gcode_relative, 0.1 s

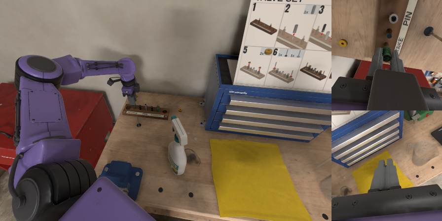R 462 -227 1272, 76 7 -64, 9 -100 -1, 4. L 503 533 959, 0 0 -100, -89 -46 0, 19. Base. Head 35 48. Camera 115 45 1546, 55 38 -74, 57 -82 0

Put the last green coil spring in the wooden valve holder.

T1 G91 G1 X0.0 Y0.0 Z0.0 A0.0 B0.0 C0.0 S3.9
T2 G91 G1 X0.0 Y0.0 Z-2.4 A0.0 B0.0 C0.0 S15.2
